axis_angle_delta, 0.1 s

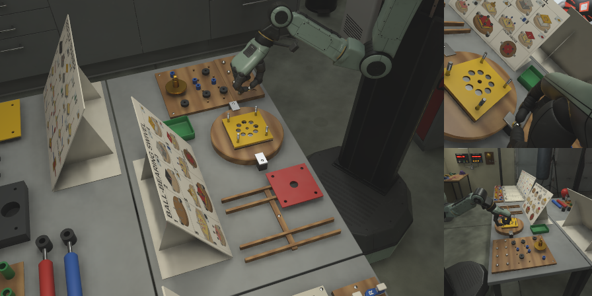R 384 -318 86, -1 -1 -100, 96 -29 -1, 2, tips 22 40 128, 25 69 131, 8 53 77, -13 50 68. Base. Camera 1275 382 1071, -49 -45 -75, -67 75 -2

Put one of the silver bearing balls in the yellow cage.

position: 4.8 2.3 0.0; rotation: 0.06 -0.03 1.00 8.0; gripper: 0.0; thumb: 0.1 0.6 -0.2; index: 0.1 -0.6 -0.3; middle: 0.0 0.1 -0.1; ring: 0.0 0.0 0.0
base: 0.0 0.0 0.0
